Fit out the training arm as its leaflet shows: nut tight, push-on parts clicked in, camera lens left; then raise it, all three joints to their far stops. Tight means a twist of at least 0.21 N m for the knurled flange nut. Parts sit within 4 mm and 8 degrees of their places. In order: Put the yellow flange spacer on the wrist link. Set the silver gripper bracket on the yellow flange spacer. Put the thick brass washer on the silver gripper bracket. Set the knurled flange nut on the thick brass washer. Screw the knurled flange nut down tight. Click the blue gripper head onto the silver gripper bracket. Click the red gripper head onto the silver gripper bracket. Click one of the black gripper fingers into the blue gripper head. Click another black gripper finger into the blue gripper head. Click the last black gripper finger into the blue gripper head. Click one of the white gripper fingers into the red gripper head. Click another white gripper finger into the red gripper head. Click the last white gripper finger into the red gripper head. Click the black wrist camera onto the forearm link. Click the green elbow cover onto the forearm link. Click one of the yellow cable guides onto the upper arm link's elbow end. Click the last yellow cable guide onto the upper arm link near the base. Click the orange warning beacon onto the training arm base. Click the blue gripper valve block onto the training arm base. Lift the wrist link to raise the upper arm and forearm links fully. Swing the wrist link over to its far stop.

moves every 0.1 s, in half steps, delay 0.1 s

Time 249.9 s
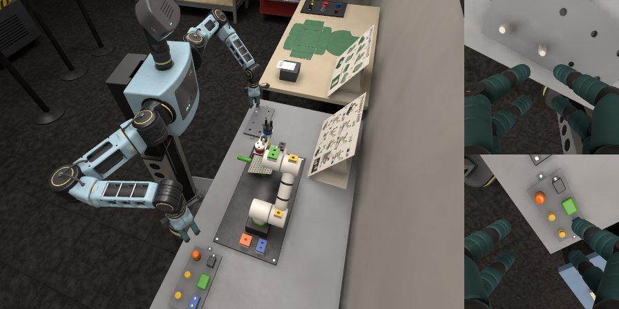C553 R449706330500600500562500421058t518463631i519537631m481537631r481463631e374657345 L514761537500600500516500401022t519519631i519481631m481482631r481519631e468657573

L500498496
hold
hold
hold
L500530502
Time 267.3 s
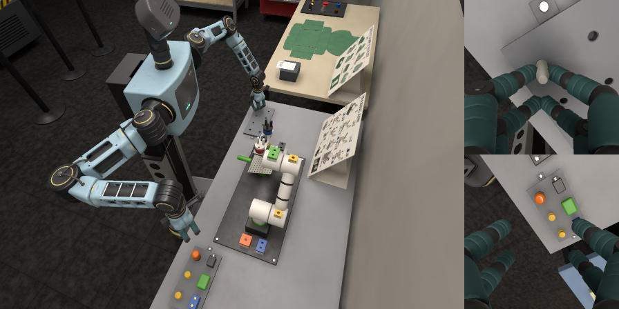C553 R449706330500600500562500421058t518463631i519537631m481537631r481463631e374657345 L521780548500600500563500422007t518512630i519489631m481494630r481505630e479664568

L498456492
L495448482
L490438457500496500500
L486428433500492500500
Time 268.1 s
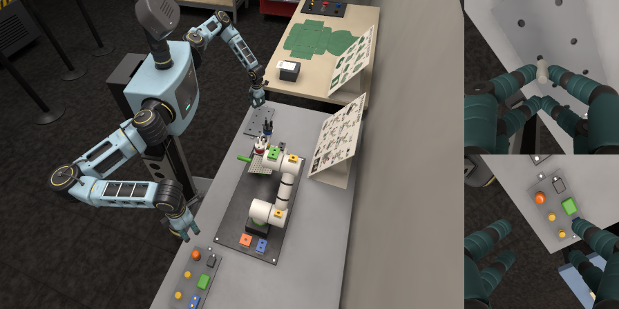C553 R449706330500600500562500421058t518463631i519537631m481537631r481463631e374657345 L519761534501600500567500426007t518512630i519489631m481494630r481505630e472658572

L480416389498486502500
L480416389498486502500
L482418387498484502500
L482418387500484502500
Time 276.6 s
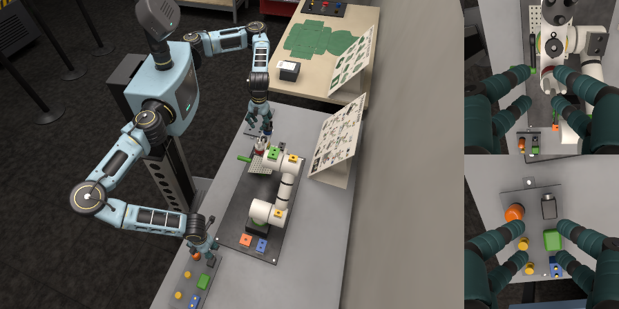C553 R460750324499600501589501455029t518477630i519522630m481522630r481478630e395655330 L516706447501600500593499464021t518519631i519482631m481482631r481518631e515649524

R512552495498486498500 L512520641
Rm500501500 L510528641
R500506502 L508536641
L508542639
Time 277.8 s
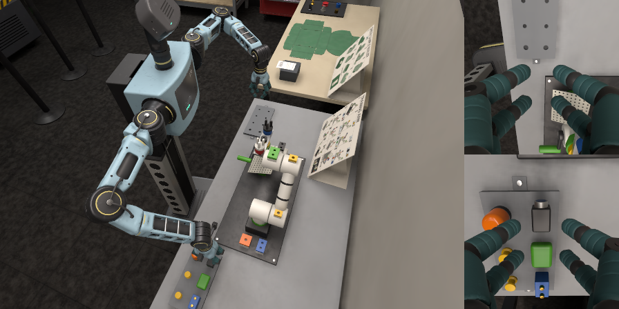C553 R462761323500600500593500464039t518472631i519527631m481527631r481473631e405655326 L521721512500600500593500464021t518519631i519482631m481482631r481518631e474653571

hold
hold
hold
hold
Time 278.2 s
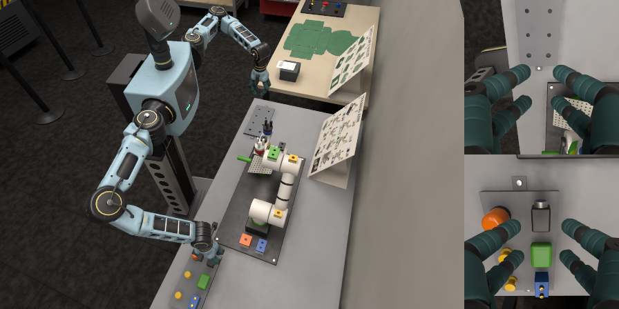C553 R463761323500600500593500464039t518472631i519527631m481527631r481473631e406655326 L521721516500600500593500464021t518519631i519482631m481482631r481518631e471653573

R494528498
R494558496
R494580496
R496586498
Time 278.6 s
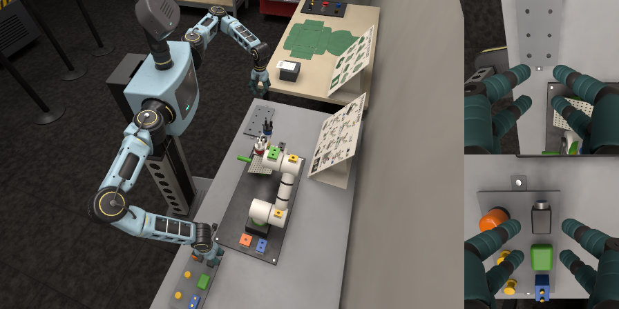C553 R462765323500600500593500464039t518472631i519527631m481527631r481473631e409656325 L521721516500600500593500464021t518519631i519482631m481482631r481518631e471653573

R496574500
R496554502
R496530502e518516503
Re506510500
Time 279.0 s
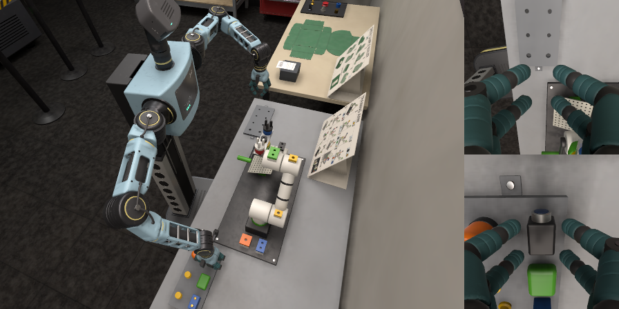C553 R462778322499600500593501464039t518472631i519527631m481527631r481473631e420659324 L521721516500600500593500464021t518519631i519482631m481482631r481518631e471653573

hold
Rt500506500i500494500m500494500r500506500
Rt500512500i500488500m500488500r500513500
Rt500512500i500487500m500488500
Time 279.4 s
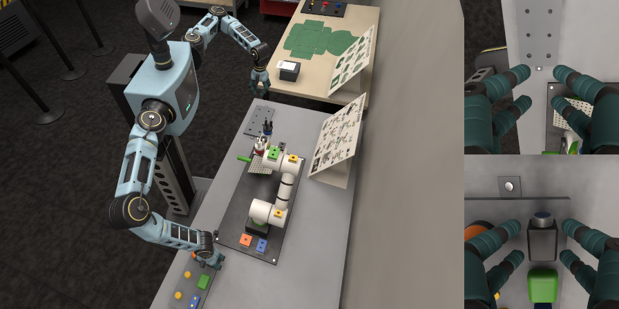C553 R462780322500600500593500464038t518473631i519527631m481527631r481473631e420660324 L521721516500600500593500464021t518519631i519482631m481482631r481518631e471653573

Rt500504499i500497499m500497499r500503499
Rt500504498i500493497m500493497r500507497
Rt500508496i500486494m500487494r500513494
Rt500510496i500482493m500483494r500516494
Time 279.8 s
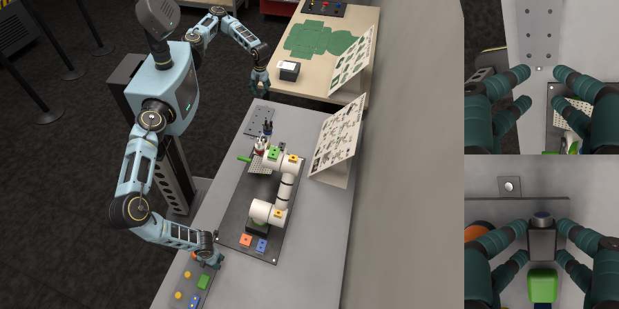C553 R462780322500600500593500464026t518479631i519522631m481522631r481479631e420660324 L521721516500600500593500464021t518519631i519482631m481482631r481518631e471653573

hold
Ri500484494m500485495
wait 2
R498484500
R500470502
R502454508
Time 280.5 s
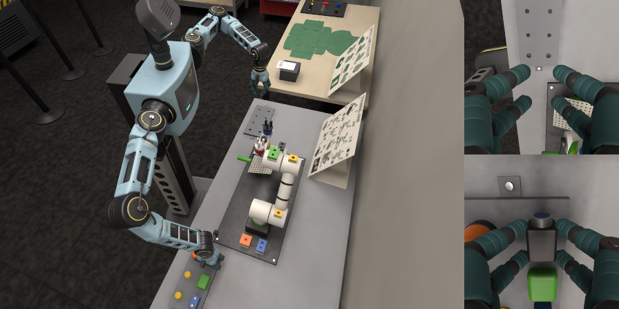C553 R462778322500600500593500464025t518480631i519521631m481521631r481480631e420660324 L521721516500600500593500464021t518519631i519482631m481482631r481518631e471653573

R507444516
R516430537
R525416557
R532406574
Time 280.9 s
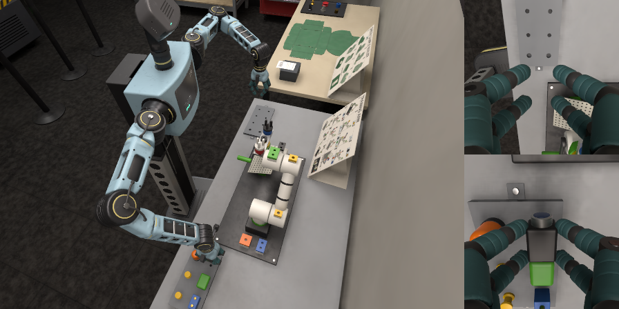C553 R463769326500600500593500464025t518480631i519521631m481521631r481480631e414657324 L521721516500600500593500464021t518519631i519482631m481482631r481518631e471653573

R535402584
R537400590
R537402592
R539404594
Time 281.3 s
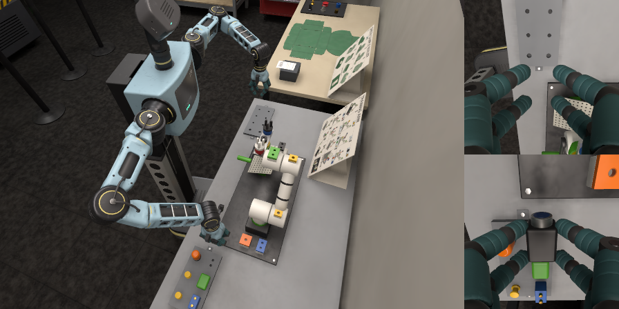C553 R470752340500600500593500464025t518480631i519521631m481521631r481480631e408654325 L521721516500600500593500464021t518519631i519482631m481482631r481518631e471653573

R539406596
R538406598
R538408600
R540410602
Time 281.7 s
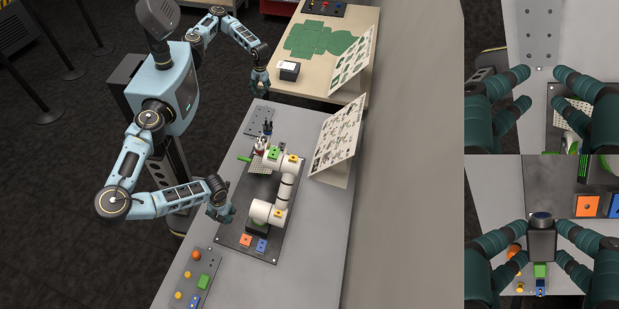C553 R477736356500600499593500464025t518480631i519521631m481521631r481480631e411654325 L521721516500600500593500464021t518519631i519482631m481482631r481518631e471653573

R540412602
R542414605
R542418607e616490505
R544420609e627482513
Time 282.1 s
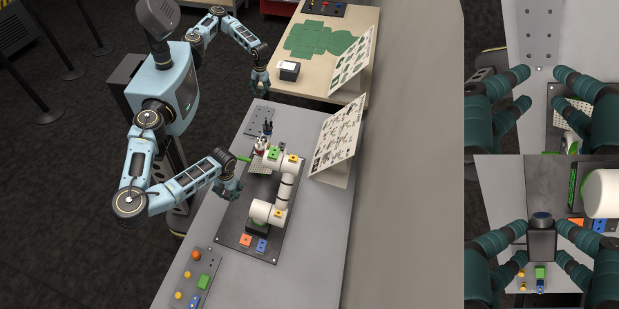C553 R484722372500600499593500464025t518480631i519521631m481521631r481480631e424654323 L521721516500600500593500464021t518519631i519482631m481482631r481518631e471653573

R544422609e633478526
R548426611e634476538
R550430613e635472554
R554438613e631470565
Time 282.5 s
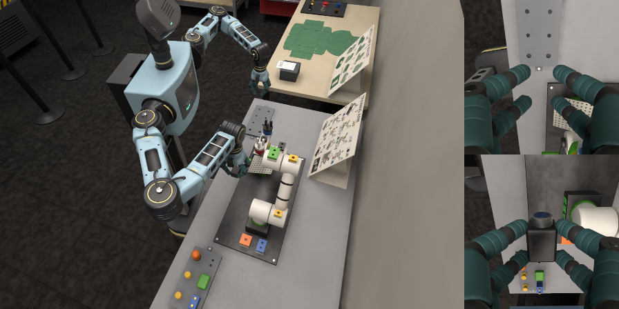C553 R492709391500600499593500464025t518480631i519521631m481521631r481480631e446651327 L521721516500600500593500464021t518519631i519482631m481482631r481518631e471653573

R558444613
R564452614
R570462612
R580476609
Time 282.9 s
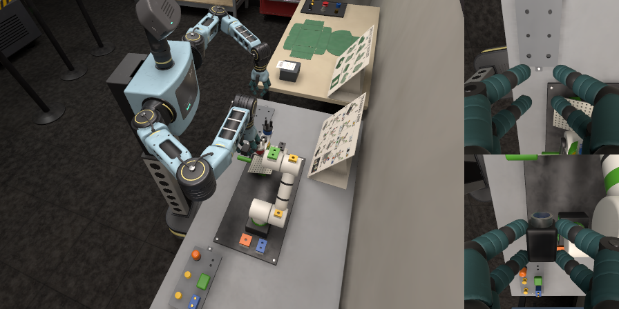C553 R501701407499600499593500464025t518480631i519521631m481521631r481480631e467647339 L521721516500600500593500464021t518519631i519482631m481482631r481518631e471653573

R586492603
R597512592502500496500
R604528580
R609546562
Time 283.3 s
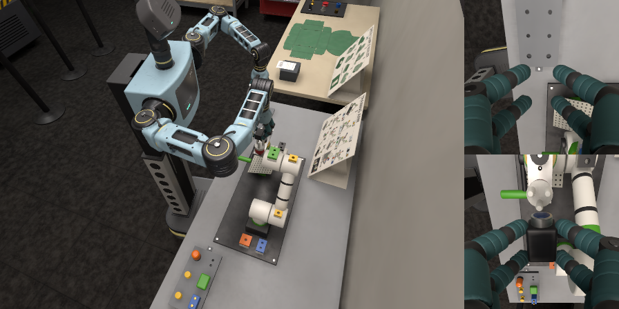C553 R516698425499600499593501464025t518480631i519521631m481521631r481480631e482645356 L521721517500600500593500464021t518519631i519482631m481482631r481518631e471653573

R610558546
R600562530
R585558517
R556540505
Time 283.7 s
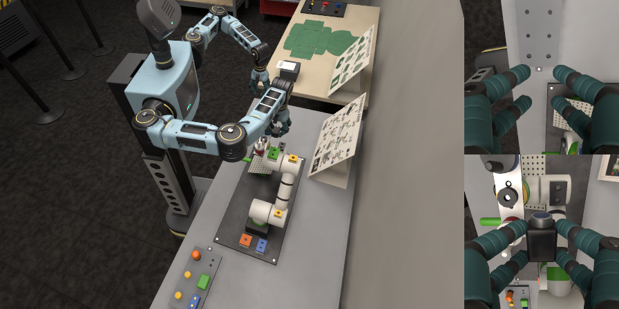C553 R536708435499600500593501464025t518480631i519521631m481521631r481480631e490650372 L521721517500600500593500464021t518519631i519482631m481482631r481518631e471653573

R528522500
hold
hold
hold
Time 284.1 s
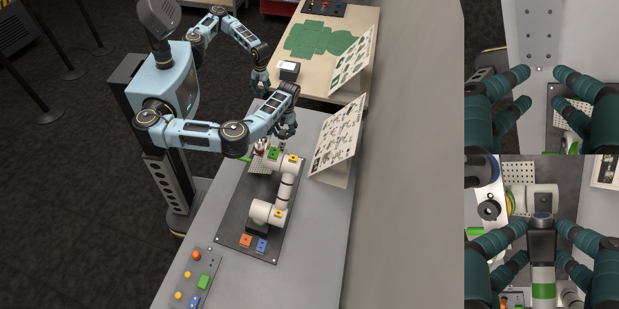C553 R541712436500600500593500464025t518480631i519521631m481521631r481480631e491652377 L521721517500600500593500464021t518519631i519482631m481482631r481518631e471653573

hold
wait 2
R496498496
hold
hold
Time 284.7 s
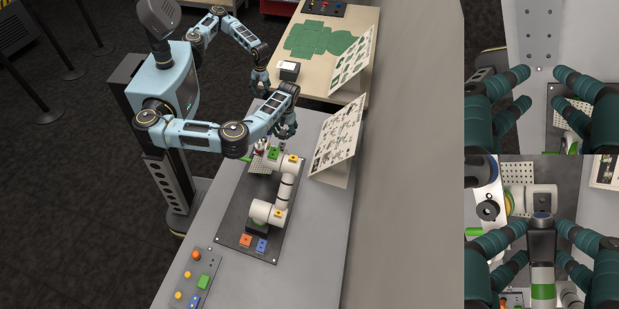C553 R541712435501600500593500464025t518480631i519521631m481521631r481480631e491652377 L521721517500600500593500464021t518519631i519482631m481482631r481518631e471653573

hold
hold
R502522506
R505546514
R505568516
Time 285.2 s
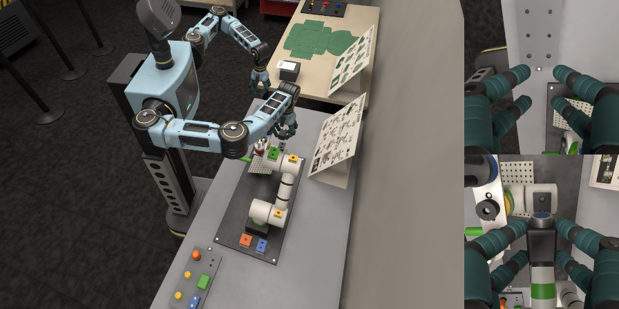C553 R541713435501600500593499464025t518480631i519521631m481521631r481480631e491653377 L521721517500600500593500464021t518519631i519482631m481482631r481518631e471653573

R503574512
R500562506500498498500
R498546500
R496526498
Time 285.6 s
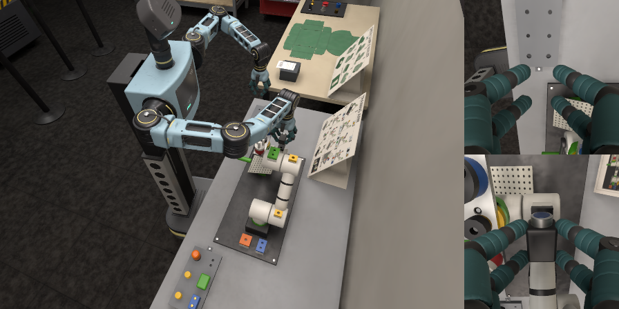C553 R543724438500600500593500464025t518480631i519521631m481521631r481480631e492658381 L521721517500600500593500464021t518519631i519482631m481482631r481518631e471653573

R498512498
R498504500500500500500
R498500500
hold
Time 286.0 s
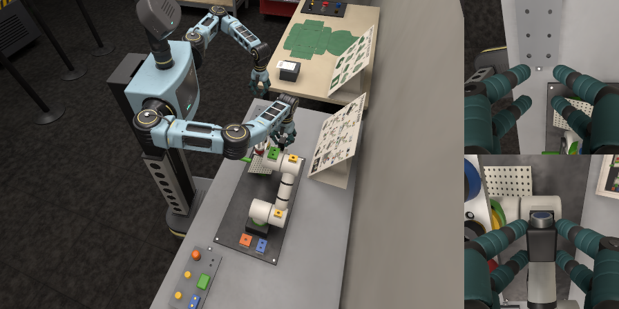C553 R543728438501600500594499465025t518480631i519521631m481521631r481480631e491660382 L521721516500600500593500464021t518519631i519482631m481482631r481518631e471653573

hold
Rt500515494i500475489m500475489r500525489
R496500496t500522490i500465481m500465481r500534481
R496502496500502500500t500523490i500464480r500535480
R496506498t500522490
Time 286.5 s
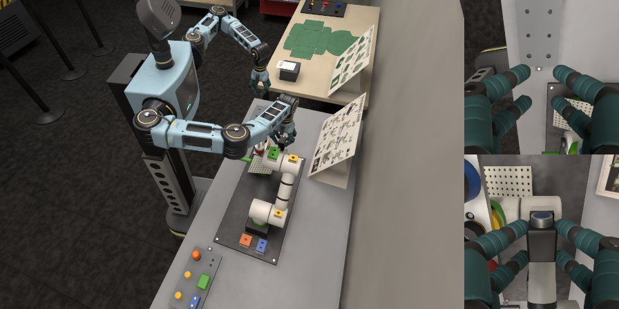C553 R543728438500600500594499465024t518481630i519520631m481520630r481481630e491660382 L521721517500600500593500464021t518519631i519482631m481482631r481518631e471653573

R498510498m500465480r500534481
R498512498
R498512498
R496510498
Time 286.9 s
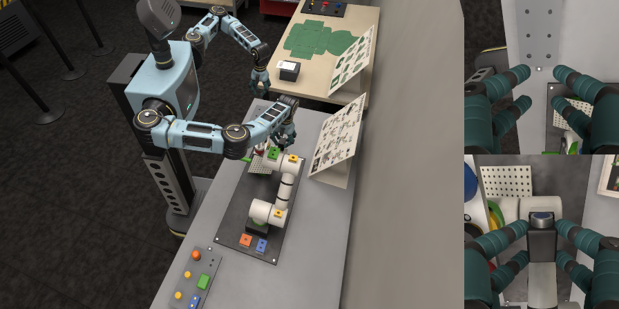C553 R543730438500600500593500464023t518481630i519520631m481520630r481481630e491661382 L521721517500600500593500464021t518519631i519482631m481482631r481518631e471653573

R496510498
R496510498
R496512498
R496516498
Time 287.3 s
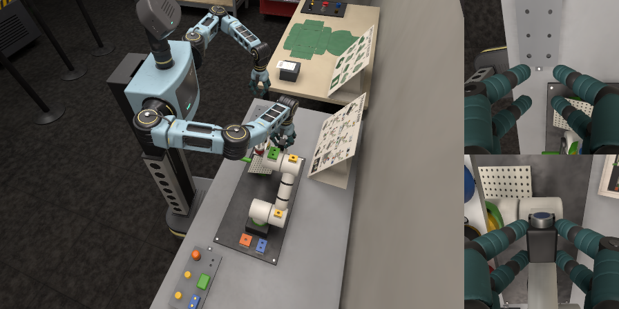C553 R543731438501600500593499464023t518481630i519520631m481520630r481481630e491661382 L521721517500600500593500464021t518519631i519482631m481482631r481518631e471653573

R496518498
hold
hold
R496510498t500517493i500472487m500473487r500527487
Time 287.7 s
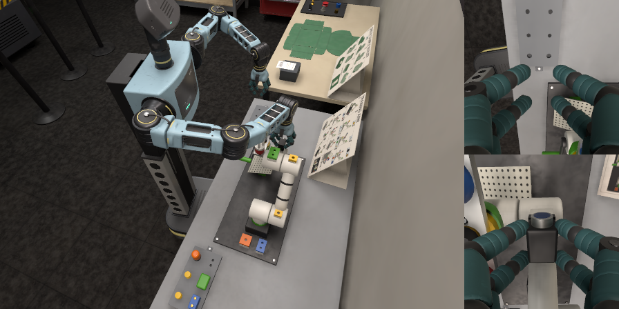C553 R543731438501600500593499464023t518481630i519520631m481520630r481481630e491662383 L521721517500600500593500464021t518519631i519482631m481482631r481518631e471653573

R496504498t500506498i500490497m500490497r500510497
Rt500499500i500501500m500501500r500499500
Rt500497500i500503500m500503500r500497500
Rt500495500i500504500m500504500r500495500
hold
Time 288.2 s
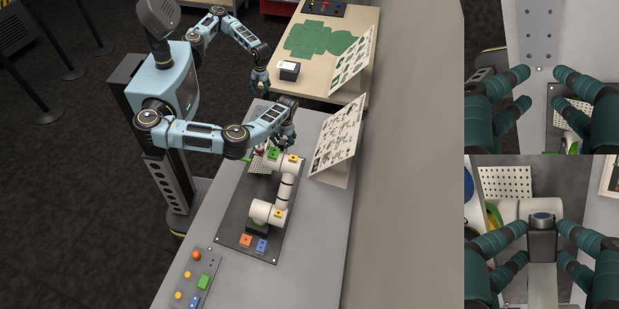C553 R543732438500600500593499464028t518479630i519523631m481523630r481479630e491662383 L521721517500600500593500464021t518519631i519482631m481482631r481518631e471653573

R498498498t500498500
R496496498t500498500i500502500m500502500r500497500
R496488498t500498501i500502500
R498474498m500502501r500498501
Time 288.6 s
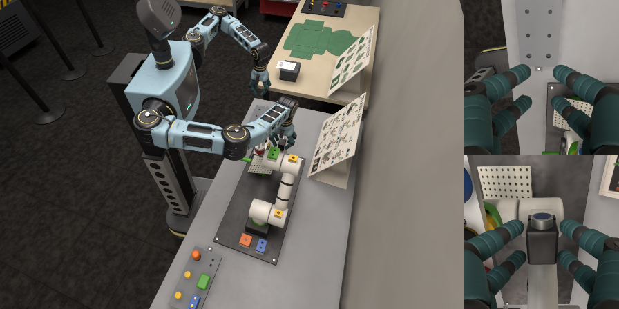C553 R543732438500600500593500464034t518475630i519525631m481525630r481475630e491662382 L521721517500600500593500464021t518519631i519482631m481482631r481518631e471653573

R498452498500504500500t500492501i500507500m500508501r500492501
R496428498500512500500i500507500
R492400492500526500500m500506500r500494500
R487372485500542500500
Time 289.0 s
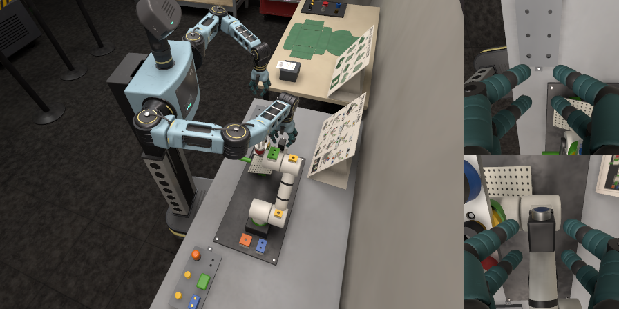C553 R543725438500600500592499462045t518469631i519530631m481531631r481469631e492659381 L521721517500600500593500464021t518519631i519482631m481482631r481518631e471653573

R476356471500554500500
R462350456500562500500
R446362435500566502500e472428426
R431382414500568502500e459440408
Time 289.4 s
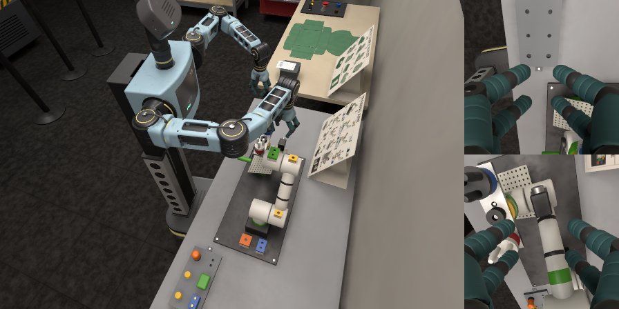C553 R540703434501600500579499438050t518467631i519533631m481533631r481467631e490648374 L521721517500600500593500464021t518519631i519482631m481482631r481518631e471653573

R418412393500570502500
R407442379500574502500
R401474370500576504500
R399502366500578504500
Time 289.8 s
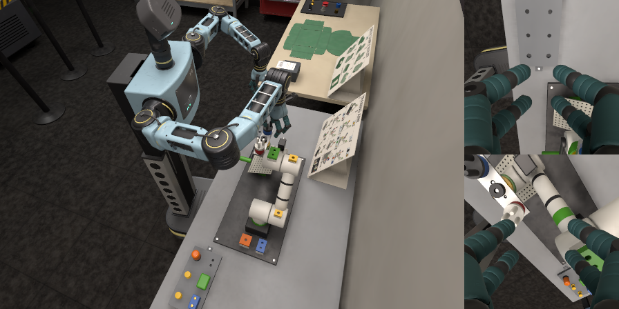C553 R527687418502600500548499412050t518467631i519533631m481534631r481466631e482640356 L521721517500600500593500464021t518519631i519482631m481482631r481518631e471653573

R401526366500580504500
R405544368500580504500
R407558371500582504500
R411568373500582504500
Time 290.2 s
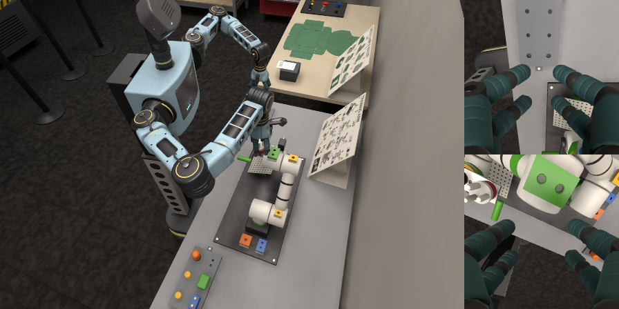C553 R512689396502600500505500400050t518467631i519533631m481534631r481466631e463643336 L521721516500600500593500464021t518519631i519482631m481482631r481518631e471653573

R413578377500582504500
R417584379498582502500
R419588381498582502500
R420592383498582502500
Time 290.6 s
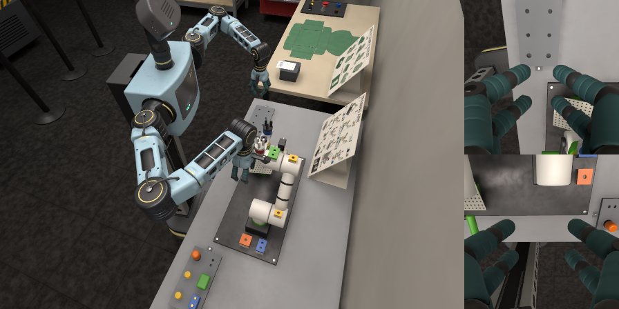C553 R498701376501600500458501409050t518467631i519533631m481534631r481466631e439649325 L521721516500600500593500464021t518519631i519482631m481482631r481518631e471653573

R422596383500582502500
R424598386498580502500
R426600386498578502500
R428600388498578500500e411504517 Le502500498
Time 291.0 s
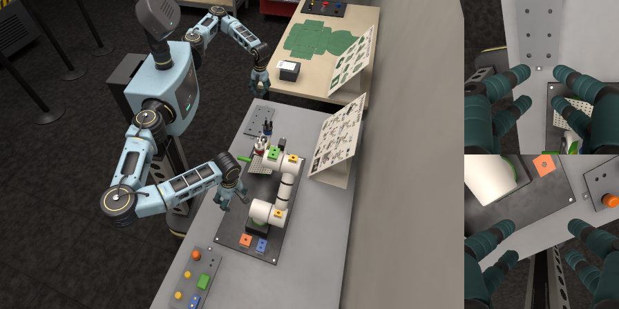C553 R485717356500600501421500438050t518467631i519533631m481534631r481466631e416652324 L521721516500600500593500464021t518519631i519482631m481482631r481518631e471653573

R430602386498576500500
R430604388498574500500
R430604386498572500500
R430602386498568500500
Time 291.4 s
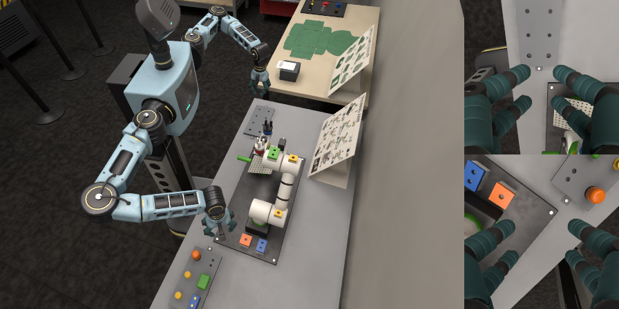C553 R475732340500600501404500473050t518467631i519533631m481534631r481467631e403653327 L521721516500600500593500464021t518519631i519482631m481482631r481518631e471653573

R432600384498566500500
R432598384498564500500
R436590388496554500500
R442576401496540500500
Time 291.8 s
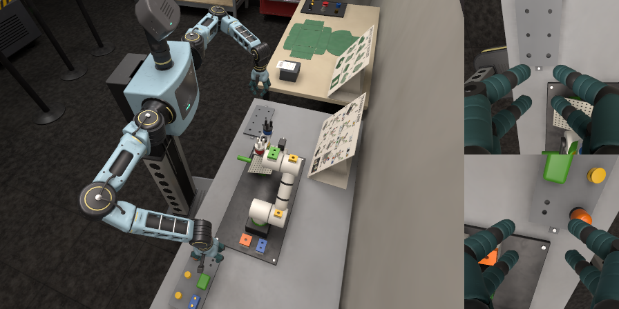C553 R464750321499600501401499512050t518467631i519533631m481534631r481467631e401652327 L521721516500600500593500464021t518519631i519482631m481482631r481518631e471653573

R456554425496526500500
R474530456
hold
R496502496
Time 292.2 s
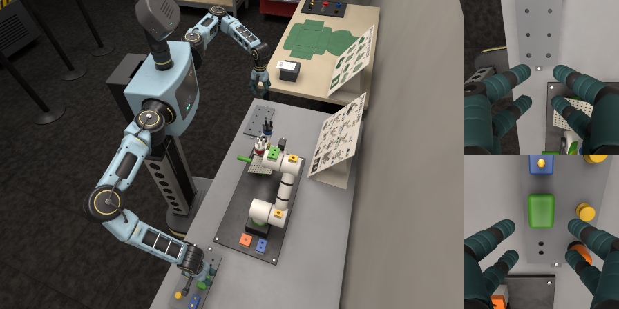C553 R455762304499600500407499536050t518467631i519533631m481534631r481467631e405654326 L521721516500600500593500464021t518519631i519482631m481482631r481518631e471653573

hold
hold
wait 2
R500498504
R500500506
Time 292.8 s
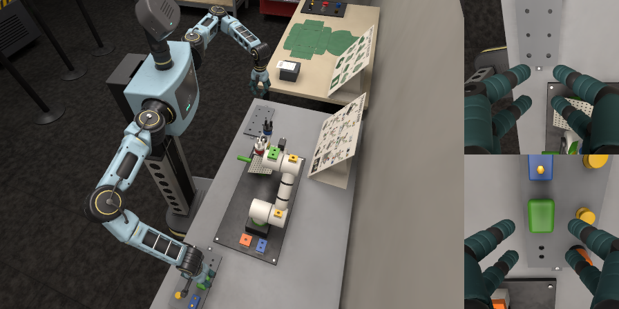C553 R455763304499600500407500536050t518467631i519533631m481534631r481467631e405654326 L521721516500600500593500464021t518519631i519482631m481482631r481518631e471653573

hold
hold
hold
R498526498
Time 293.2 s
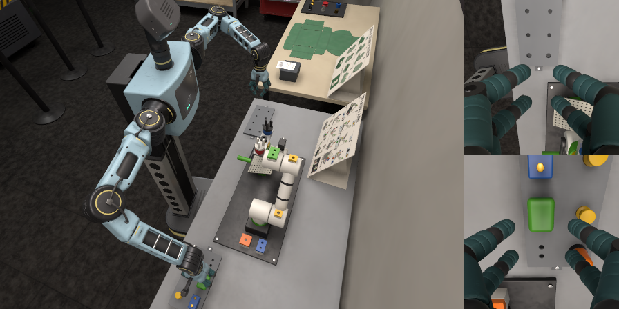C553 R455763304499600500407500536050t518467631i519533631m481534631r481467631e405654326 L521721516500600500593500464021t518519631i519482631m481482631r481518631e471653573

R498556494500500498500
R498580494
R498586498500500498500
R498574500
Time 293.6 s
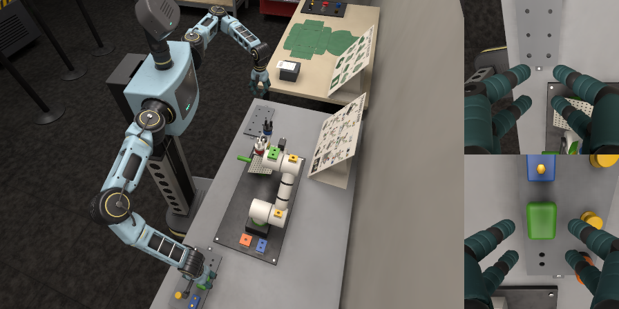C553 R455770304500600500407500536050t518467631i519533631m481534631r481467631e411656325 L521721516500600500593500464021t518519631i519482631m481482631r481518631e471653573

R498556502
R498532500
hold
hold
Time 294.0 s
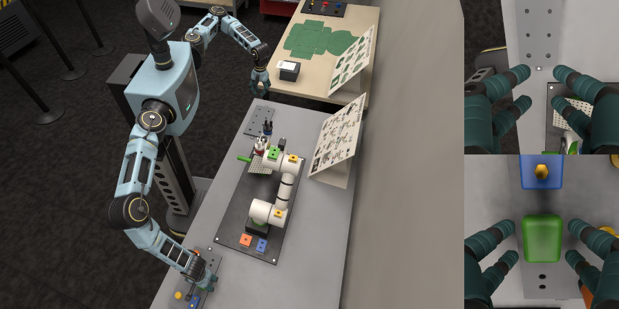C553 R455781304500600500407500536050t518467631i519533631m481534631r481467631e420661324 L521721516500600500593500464021t518519631i519482631m481482631r481518631e471653573

Rt500506500i500494500m500494500r500506500
Rt500512500i500488500m500488500r500512500
Rt500512500m500488500r500512500
R498498502r500508500
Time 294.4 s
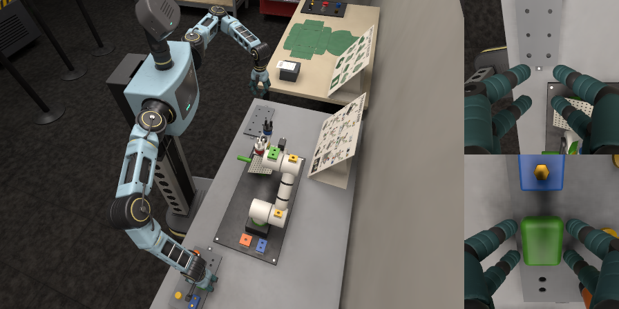C553 R455782303500600500407500536042t518471631i519529631m481530631r481470631e421661324 L521721516500600500593500464021t518519631i519482631m481482631r481518631e471653573

Rt500503498i500494498m500495498r500505498
Rt500506497i500487496m500488496r500511496
Rt500510497i500483495m500483495r500515495
Rt500510497m500484495
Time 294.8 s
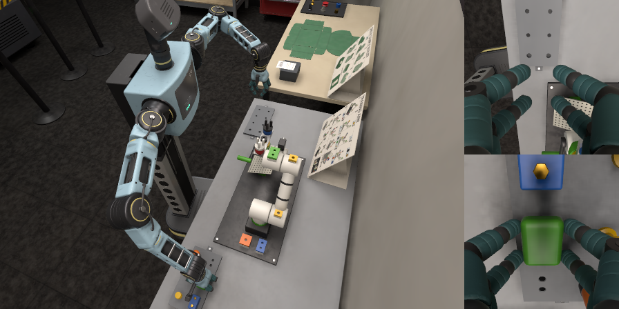C553 R455782304500600500407500536038t518474631i519528631m481528632r481473631e421661324 L521721516500600500593500464021t518519631i519482631m481482631r481518631e471653573

Rm500485496
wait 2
R498484500
R500468502
R502454506
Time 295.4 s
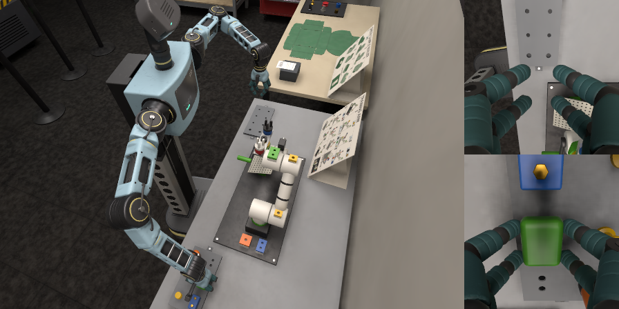C553 R455780303500600500407500536037t518474630i519527631m481527631r481474631e420661324 L521721516500600500593500464021t518519631i519482631m481482631r481518631e471653573

R509446515
R520432533
R535418552
R546408567
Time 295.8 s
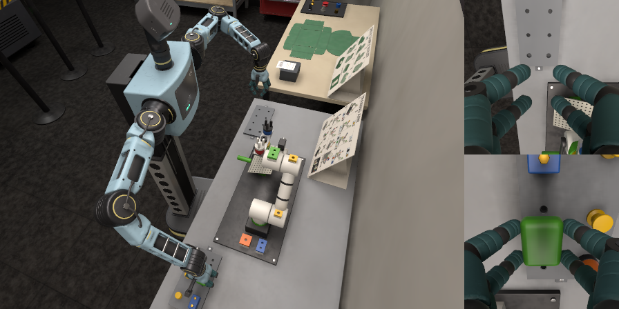C553 R457771307500600500407500536037t518474630i519527631m481527631r481474631e413657324 L521721516500600500593500464021t518519631i519482631m481482631r481518631e471653573

R552404575
R558402579
R557402581
R559402583
